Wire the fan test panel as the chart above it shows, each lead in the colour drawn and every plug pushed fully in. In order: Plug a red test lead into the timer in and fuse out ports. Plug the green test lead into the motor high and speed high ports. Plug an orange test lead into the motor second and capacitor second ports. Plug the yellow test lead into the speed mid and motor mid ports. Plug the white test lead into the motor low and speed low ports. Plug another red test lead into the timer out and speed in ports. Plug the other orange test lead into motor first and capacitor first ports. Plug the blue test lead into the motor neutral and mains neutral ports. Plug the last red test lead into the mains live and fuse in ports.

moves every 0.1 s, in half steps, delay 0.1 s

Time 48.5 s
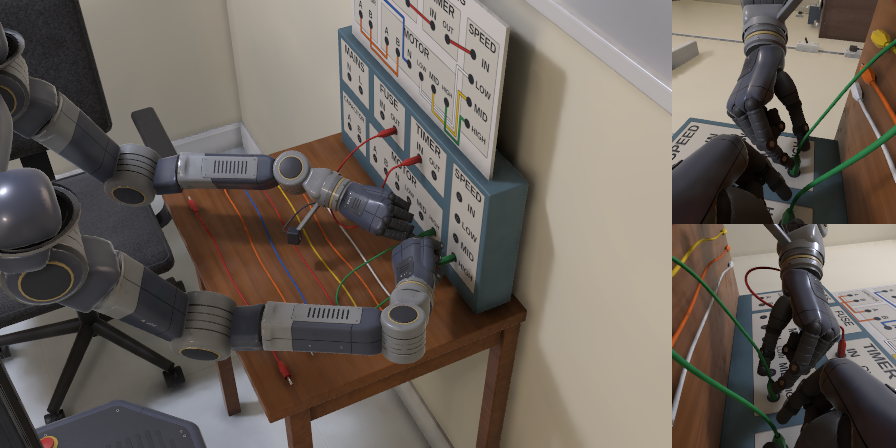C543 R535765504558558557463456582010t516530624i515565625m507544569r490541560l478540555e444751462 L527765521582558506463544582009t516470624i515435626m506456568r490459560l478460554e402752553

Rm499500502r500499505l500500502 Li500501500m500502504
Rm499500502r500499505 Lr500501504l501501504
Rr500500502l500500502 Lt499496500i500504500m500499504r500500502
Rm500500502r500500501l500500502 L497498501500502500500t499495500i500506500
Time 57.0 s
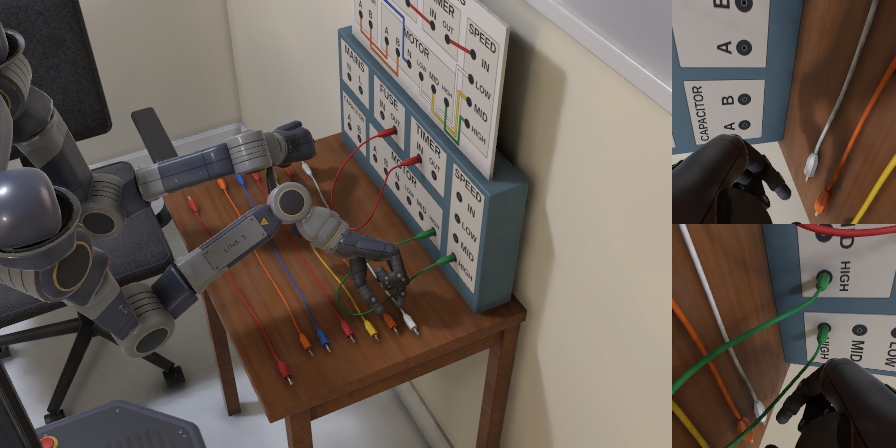C543 R516773488529566431592500539011t515529624i515565625m506544574r490540566l478539560e415759471 L471773587471566569408500461012t514472624i515435625m507457574r490460566l479461560e387761543

R497538497494498498500 L500538500506502502500
R496530498 L498530499
R498516499 L498516499
L498504499
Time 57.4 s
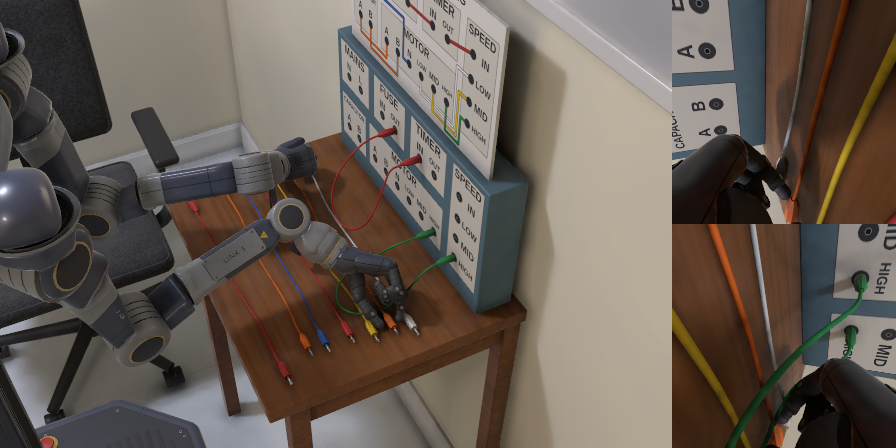C543 R516779488531564430592500540011t515529624i515565625m506544574r490540566l478539560e414760469 L471780587471564571407500462011t514472624i515435625m507457574r490460566l479461560e385761542

Rt500499501 Lt501500500
hold
hold
Ri500501500 Lt501499501
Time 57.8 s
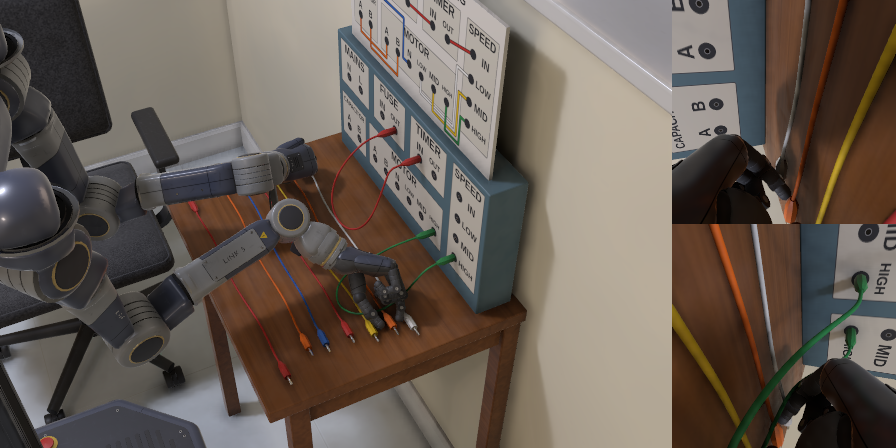C543 R516780488531564430592500540011t514528625i515565625m506544574r490540566l478539560e414760469 L471780587471564571407500462012t514472624i515435625m507457574r490460566l479461560e385762542

Rt501505500i500497500 Lt501497500i501504500
R498502499t501506500i500496500 L498500499t501495500i501505500
R498500499 Lt501494500
R499500497t501506500i501494500 L498500499i501507500
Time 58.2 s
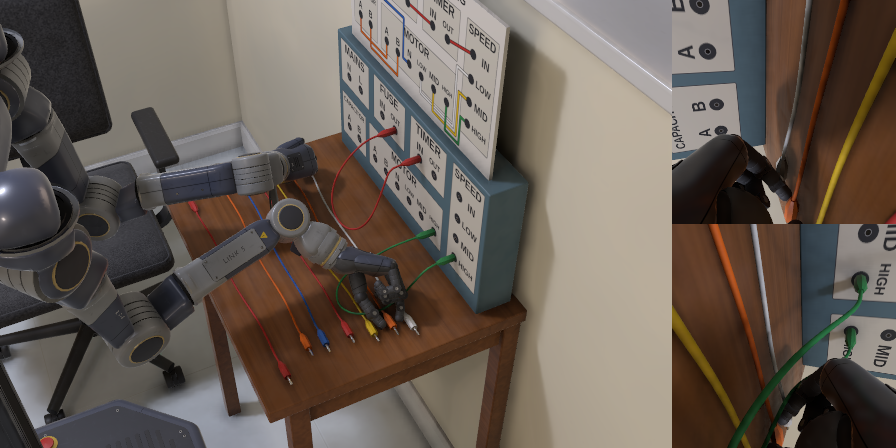C543 R516779488531564430592500540007t514532625i515564626m506544574r490540566l478539560e414760469 L471779587471564571407500462007t515469624i515436626m507457574r490460566l479461560e385762542

Rt501506500i501494500 Lt501496500i501507500
Rt501506500i501493500 Lt500495500i501507500
Rt501503499i501496499 Lt500495500i501509499
Rt501509497i502489497m500500499r500500499l501500499 Lt500497499i501508498
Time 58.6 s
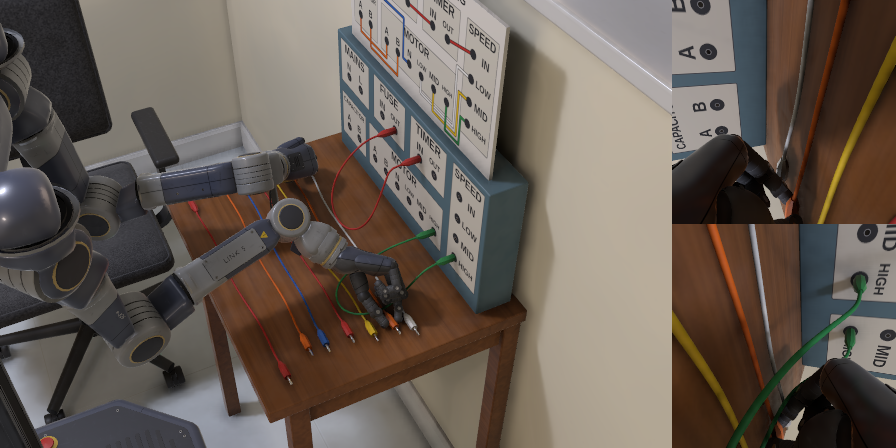C543 R516779488531564430592500540001t515536625i515561627m506544574r490540566l478539560e414760469 L471779587471564571407500462001t515465625i515440627m507457574r490460566l479461560e385762542

Rt502516495i503483495m500500497r500500497l501500497 Lt501491496i502513495m500500498r500500498l500500498
Rt501518494i503480493 Lt502486494i503517493m500500497r500500497
Rm500500497r500500497l501500497 Lt502485495m500500497r500500497l501500497
Rt502517494m500500497r500500497l501501497 Lt502485495m500500497r500500497
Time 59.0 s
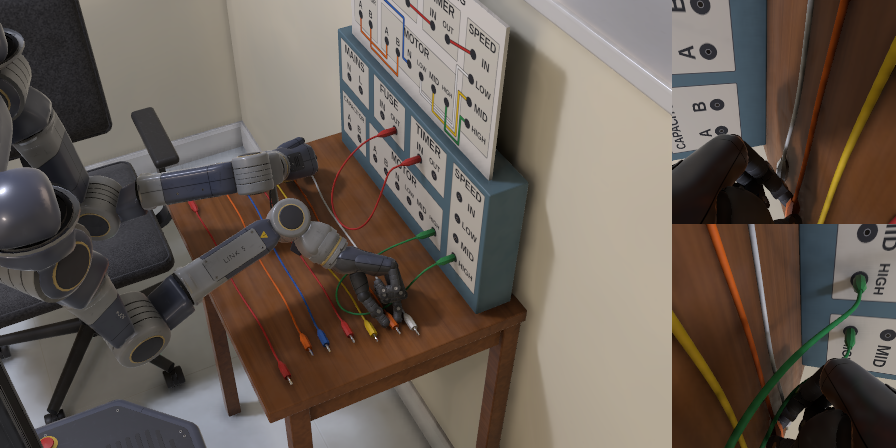C543 R516779488531564430592500540000t514538625i515560626m506544571r490540563l479539557e414760469 L471779587471564571407500462000t515465624i516442626m507456571r490460563l479461557e385762542

R496500498m500500497 L496498498m500500497r500500497l501499497
R496486498m500500497r500500497l500500498 L496486498m500500497r500500497
R498470499501500503500m500500497l500500498 L499470497498500499500t502487496i503514495m500500497r500500497l500500498
R498454506507500503500t501513496i502486496m500500497r500501497l500500498 L503454493493500497500t501492498i501509497m500500497r500499497l500500498
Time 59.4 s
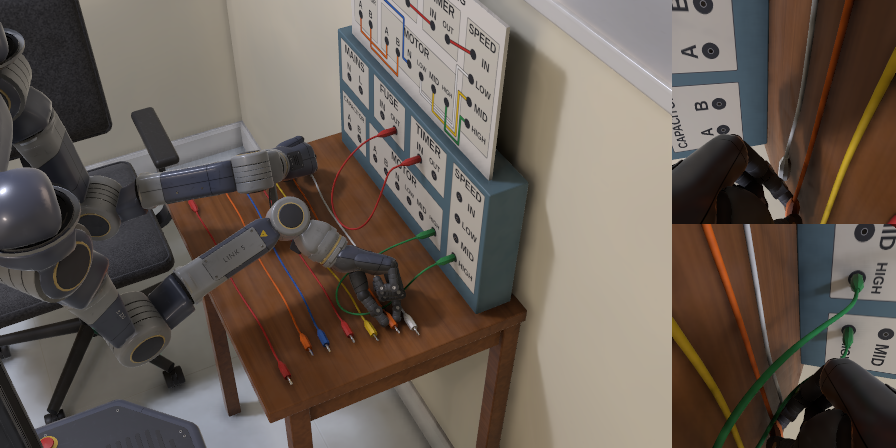C543 R515778488530564430592500540000t515537625i515559626m506544568r490540560l479539554e414760469 L471777587471564571407500462000t515465624i516443626m507456568r490460560l479460555e385762542

R493446510511502505500t501509497i502490497m500500497l500501498 L503448488489500495500t501493498i501508498m500500497
R493450512511500505500m500500497l500501499 L503450488487500494500m500499498l500499499
R494462508511500505500m500500499r499502499l500501500 L502460490489498495500r500498499
R497478503 L501476494l500499500
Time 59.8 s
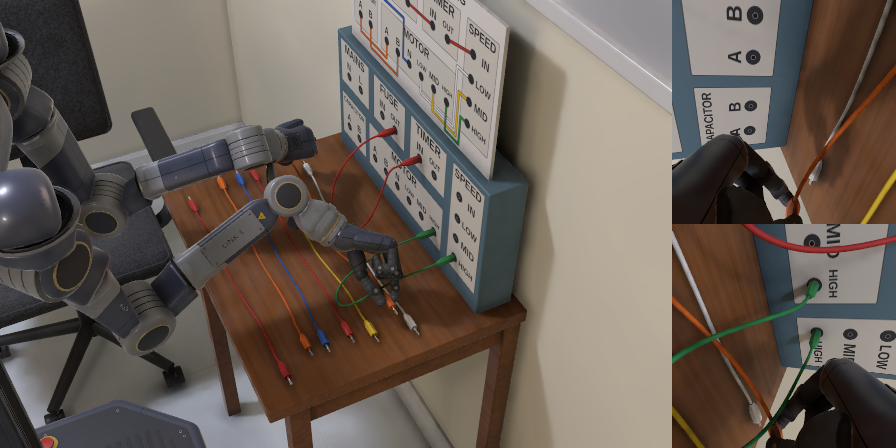C543 R514767491527571436592500540000t515537625i516559626m506544564r490541557l479541552e416758474 L472767584473572565408500462002t515465624i516442626m507455565r490459558l479460553e390760543

Re498496510
hold
hold
hold
